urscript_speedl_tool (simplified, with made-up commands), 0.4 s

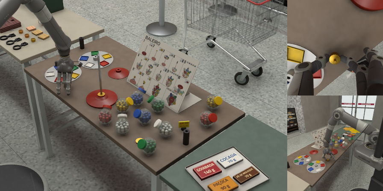R -479 1459 2195, 0 100 -4, -14 -4 -99, 28, tips 0 -28 175, 30 95 176, 0 24 177, -30 95 177. Base. Camera 1493, -1 58 82, 100 1 0

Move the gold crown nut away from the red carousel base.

speedl(in_tool([0.000, -0.001, 0.016, 0.00, 0.00, 0.00]), a=5)
rq_move(210)
set_thumb([0.000, -0.059, 0.022])
set_index([0.000, 0.000, 0.000])
set_middle([0.000, 0.086, 0.039])
set_ring([0.000, 0.000, 0.000])
set_base([0.000, 0.000, 0.000])
